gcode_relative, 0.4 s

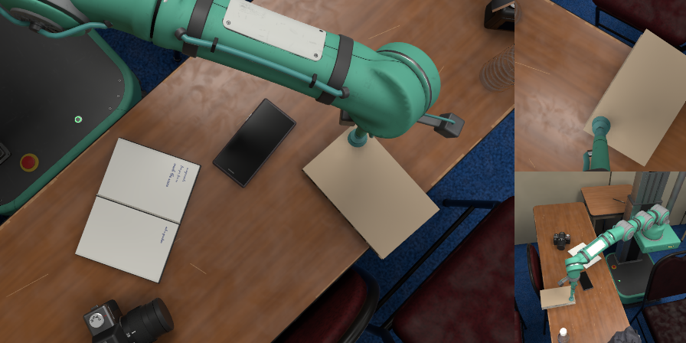R 455 -697 25, 6 -6 -100, -77 -64 -1, 0. Camera 227 -681 898, 8 6 -100, 73 -68 1

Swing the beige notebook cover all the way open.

G91 G1 X-5.2 Y0.4 Z18.1 A-0.1 B-10.3 C-0.1 S0.0
